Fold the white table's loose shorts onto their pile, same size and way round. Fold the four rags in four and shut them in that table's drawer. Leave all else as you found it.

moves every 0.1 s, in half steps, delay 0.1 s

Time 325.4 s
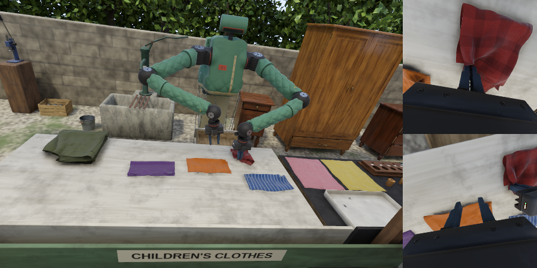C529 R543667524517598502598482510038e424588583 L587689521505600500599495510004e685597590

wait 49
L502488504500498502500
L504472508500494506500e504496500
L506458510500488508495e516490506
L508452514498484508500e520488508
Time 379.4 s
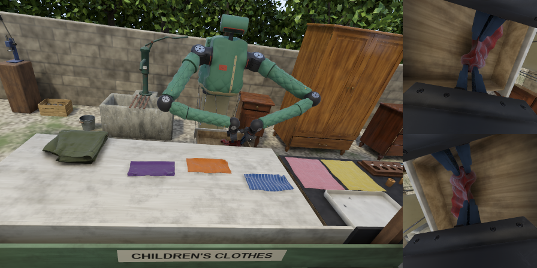C529 R588698598519591536510535407002e453630584 L605699600474591532490465593011e727601629

R500426492488500500500e498460476 L502426490488500498500
R502426488488500498500 L502428488488500498500
R502428488488500498500 L502428486488500498500
R502430484488500498500 L500428484488500498500
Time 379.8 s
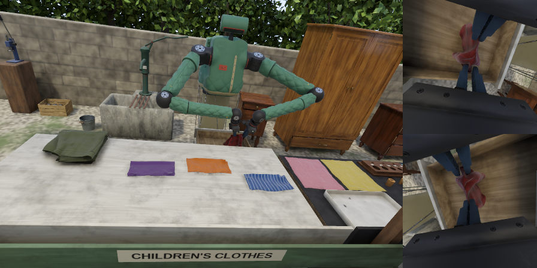C529 R589683595520594528510526404002e452621580 L606683597475594523490474596011e731593631

R502430480488500498500 L500430482490500498500
R502428474490500500500 L502428474490502500500e508462496
R504432468490500500500 L504432468490500500500
R506434464490500498500 L504434464490500498500
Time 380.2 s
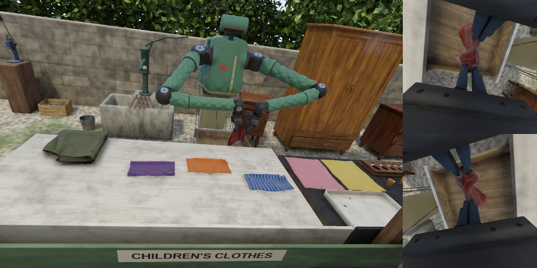C529 R589669590520596521510519402002e452615577 L607670592475596516490481598011e732587631

R504438460490500498500 L504438460490500498500
R504444456490500498500e508460482 L504442456490500498500
R506452452492500500500 L506452452492500500500
R506460448494500500500 L506462448494500500500
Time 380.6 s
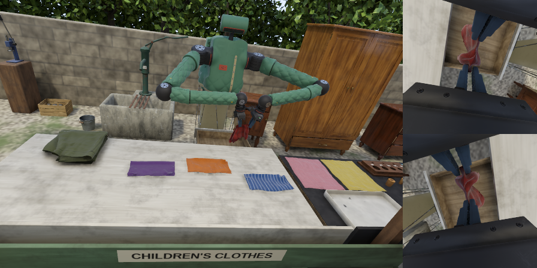C529 R591656579521597514510512401002e454605572 L609656581476597509490488599011e733579630

R508466440 L506466440
R508468434 L506468434e480486470
R508474430 L508474430e478488468
R506482430 L508480430e480492470
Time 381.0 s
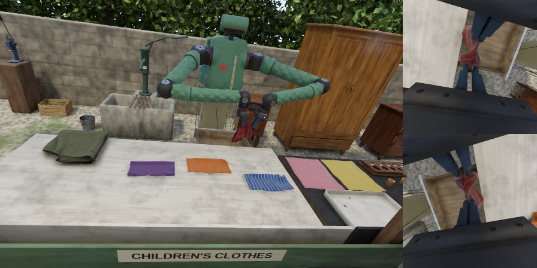C529 R593650565521597513510511401002e456600569 L611650566477597508490489599011e731576626

R506494436504500500500 L506494436504500500500e474504466
R506506440508500500500 L504508440510500500500e470510462
R504530444512500500500 L504530444514500502500e464518458
R502546448516500502500 L504546446516500502500
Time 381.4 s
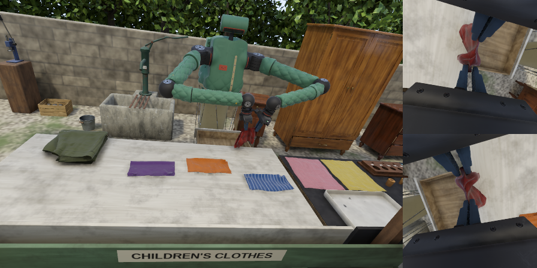C529 R595652551521596519510517402002e460601568 L612652553476596515490482598011e725577619

R504550450518500502500 L504550450518500502500
R504550450518500502500 L504550452518500500500
R504552454520500502500 L502550454520500500500
R502548454520502502500 L502548454520500502500
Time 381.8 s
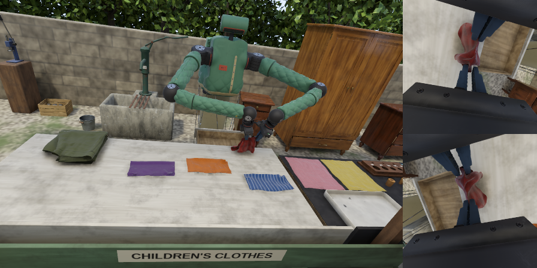C529 R596664539519592533510532406002e467607568 L614664541475592529491468594011e717584611

R502548452520502502500e560524496 L504546452520500502500
R502546452520500502500e568520494 L504546452520500502500
R504542450520500502500 L504544448518500502500
R504542446520500502500 L504544446518500500500
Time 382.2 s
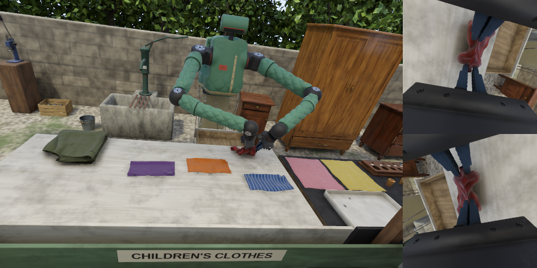C529 R597675528518586548509547412002e479611567 L615675530473586543492453588011e706591602

R504538444516500502500 L504538446516500500500e418532446
R504536446512500502500 L502534446514500500500
R502528458508500500500 L502526454510500500500
R502516470506500500500 L500518470504500500500
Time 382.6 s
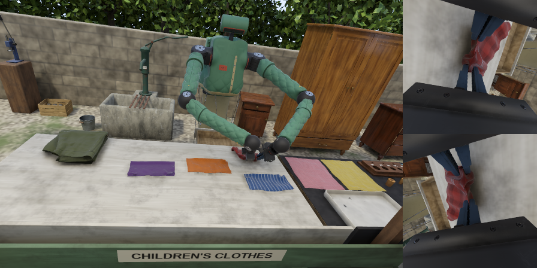C529 R598683517517581557508556418002e493614567 L616683518472580553492443582011e692596594

R500506486 L500506486
R500498498
L498496502500500500500
R498496502
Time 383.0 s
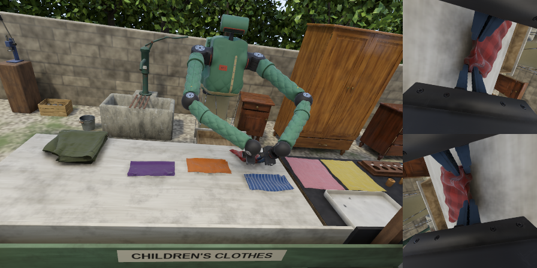C529 R599684514517580558508557418002e496614567 L616684516472580553492443582011e690597593

hold
hold
hold
hold
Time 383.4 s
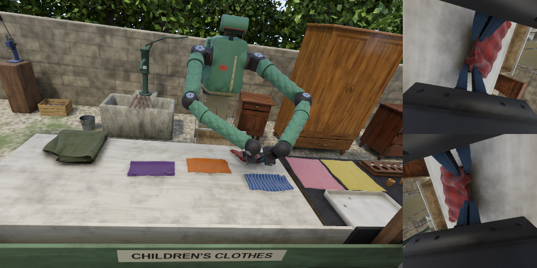C529 R599684514517580558508557418002e496614567 L616685516472580553492443582011e690598593

R500496504
hold
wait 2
R498496502500500500522 L498496502500500500513
R498494502 L498494502
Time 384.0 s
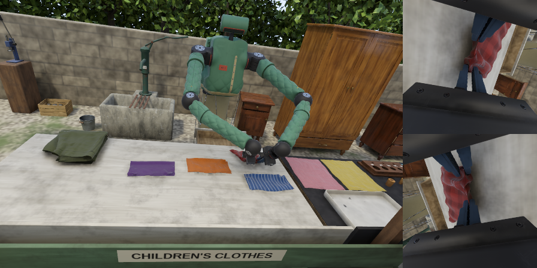C529 R599684514517580558508557418002e496614567 L616685516472580553492443582011e690598593

hold
R498496502
hold
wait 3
R496480490500500500503 L506480490500500498503
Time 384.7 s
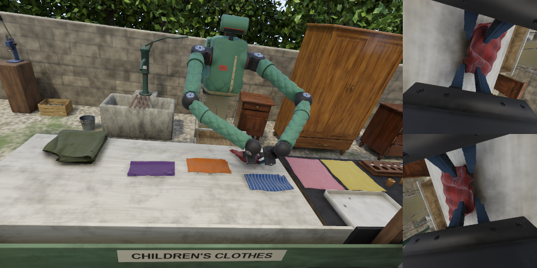C529 R599684514517580558508557418024e496614567 L616684516472580553492443582024e690597593

R492462478500500500505e532476490 L512462478500498498506
R486454472496494498500 L508454478496494498500
R480456468492488494503 L502458488492488494500
R478458470490482490500 L492458494490482492500e506478500
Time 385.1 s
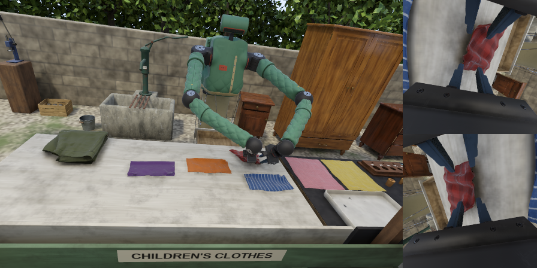C529 R597677509516581557511556418032e496608564 L618678512471581551489444582030e692593593

R474464472488476490500 L484462498488476490504
R470466474486474488500 L474466500486474488500
R466468474484474488504 L468470502484474488500
R462472474484474488500 L460470500484474488500
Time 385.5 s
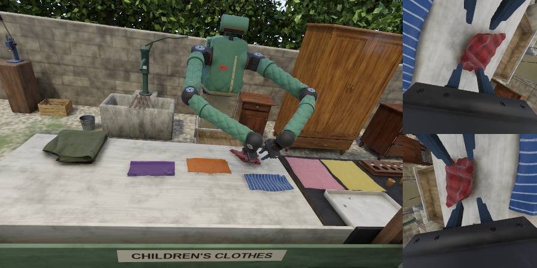C529 R592670503514585552530546417036e493603563 L614670511470588538470454584034e697587595

R462472478484474488500 L454472500486474488505
R460474478486474488500 L450474498486474488500e484482486
R460478478486474488505 L450478500486474488500e480480482
R460480482486474488500 L446478500486474488500e476482480
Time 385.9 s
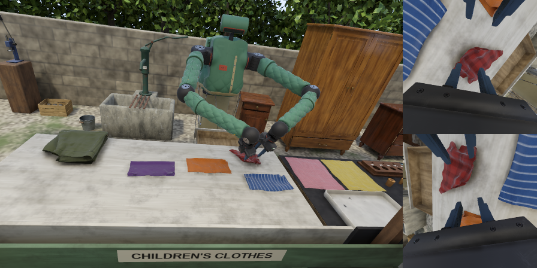C529 R584665497512589544550533420041e486599562 L605665511473594522450467580039e698581594

R458482482486474488500e488488498 L442480500484474488504
R458484482484474488500e484488500 L440484498484474488500
R456486484484474488504e482494502 L440486498486474488500
R456492488486474488500e484500502 L444492500486474488500
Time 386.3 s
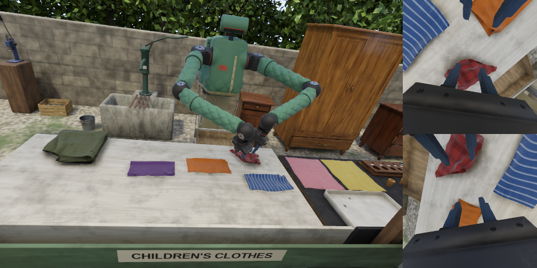C529 R575662493512592536568519429045e477597563 L593662510479598506432481571043e693575590

R458494486486474490500 L442492498486474490503
R458496488490472492500 L444496500490472492500
R458498490494470496500 L442498500492470496500
R460500490494470498500 L442500498494470498500
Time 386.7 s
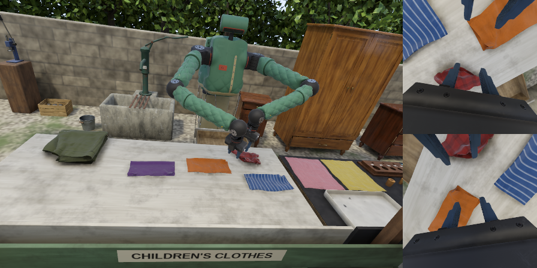C529 R567661490512594531581509441045e471596564 L582661509485599495420491559046e688573586

R458500490494470498503 L438500498496468498503
R456502490496468498500 L436502498496468496500e434510470
R456502490496468496504 L434504498494468496500e430510470
R456504490494468496500 L428504498494468498500e422512468
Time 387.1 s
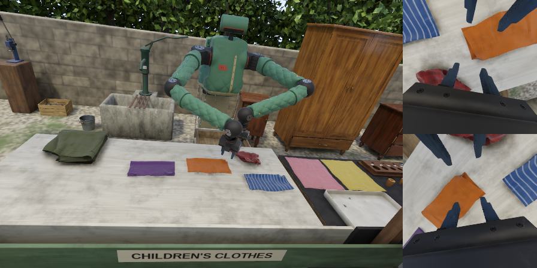C529 R558662487507595530592506461048e468595564 L569662508489599489408495539049e677573581

R454506492494470498500 L428506498494470498500e422518472
R454508492494470498500 L426508498494470498500e418522474
R456510492494468498503 L426510498494468498503e410522474
R456516494494468498500 L422514498494468498500e406522476
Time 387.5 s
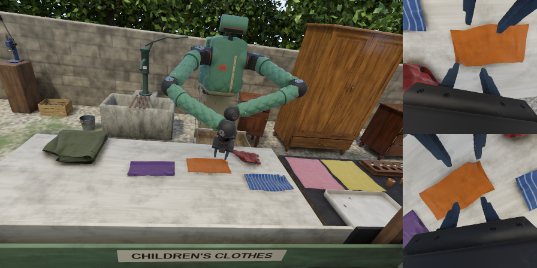C529 R546664484502596526599502487052e461594566 L550665507496598482401498513049e658575574

R456514496496470498500 L426514498494470498500
R464510498496476498500 L440512498496476498500
R476508500496482498500e508502498 L456508500496482498500
R488504502 L478504502
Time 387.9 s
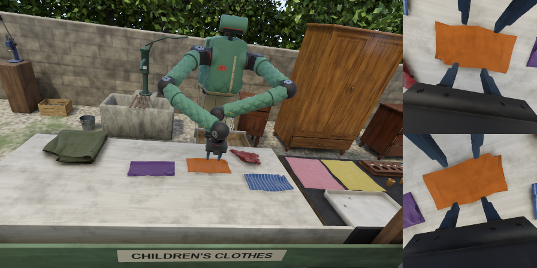C529 R538668483499597524600500506052e458594567 L537668506501598479400500494052e646577571

hold
hold
hold
hold
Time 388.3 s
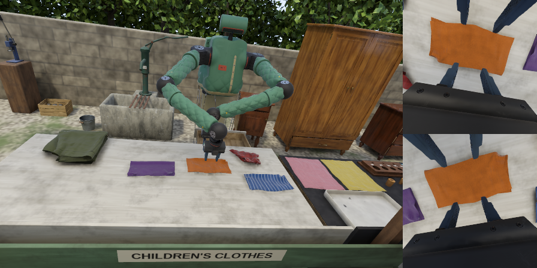C529 R536669483498597523600500510052e456593567 L534669506502597478401500490052e642578571

L500496502
R502496502 L502496502
L504494502
hold
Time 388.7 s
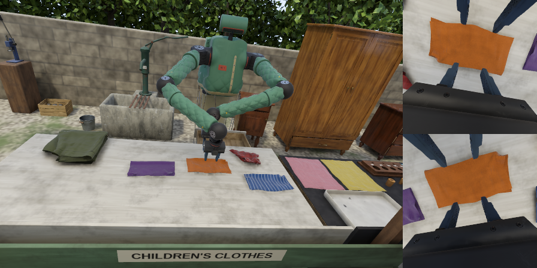C529 R536669483498597523600499510052e456593567 L534669506503597478400500490052e642577571

L504496502
hold
hold
R500506508498498500500 L500506502498498500500
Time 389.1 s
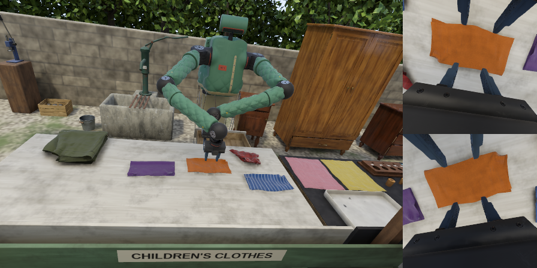C529 R536669483498597523600500510052e457593567 L534669506502597478400500490052e642577571

R500516512496498500503 L500516500496498500503
R500526516494498500500 L498526500494498500500
R500530516492498500500 L498530498492498500500
R500534516492498500500 L498534500492498500500e476526500
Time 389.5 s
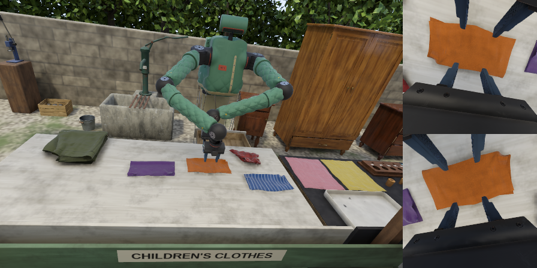C529 R536673485498598519599500511055e454596569 L533673505503597475401500489055e641581571

R498534514492498500500 L500534500492498500500
R500534510492498500500 L502532500492500498500
R500536506494500500500 L502534502494498500500
R502536504496500500500 L502534502496498500500
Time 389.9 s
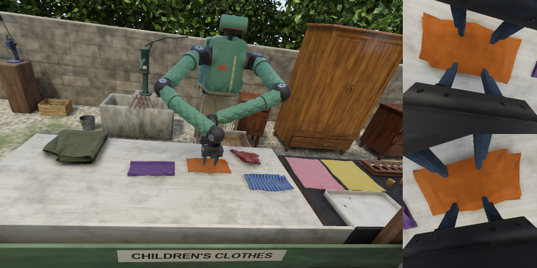C529 R536682487498599514599500513055e452600571 L533681505504595469401500488055e639584571

R502534504 L502536504
R502528502 L500526504e478524502
R500520502 L500516502
L502508502
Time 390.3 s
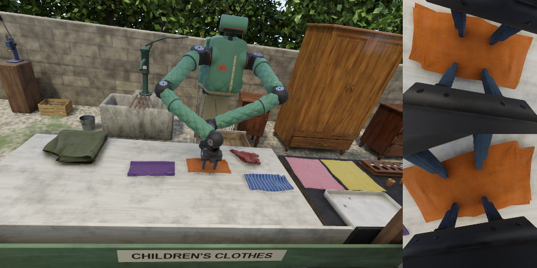C529 R536689487498599513599500512055e453603571 L533688505504595468401500487055e638588572

hold
hold
R500506502500500500490 L504506502500500500491
R500506502500500500490
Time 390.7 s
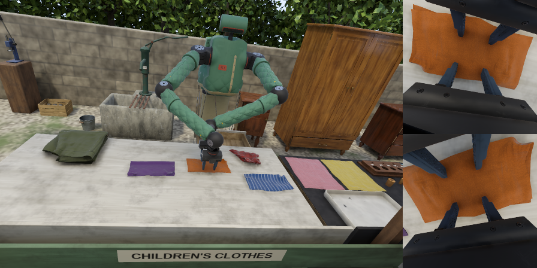C529 R536689487498599512599500512055e453603571 L533688505504595468401500487055e637588572

R500506502502500500490
R500506502502500500493 L502506500500500500503
R502506502500500500495 L502506500500500500494
hold
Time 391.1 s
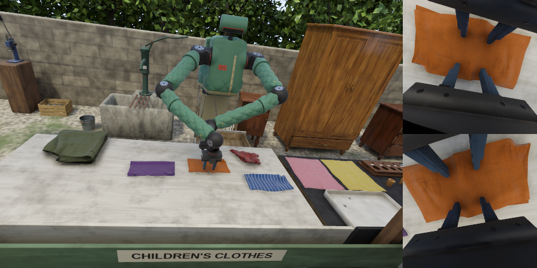C529 R536689487499599513599500513045e454603571 L533688505504594467401500487046e637588572

hold
hold
R500506502500500500491 L504504502502500500492
hold
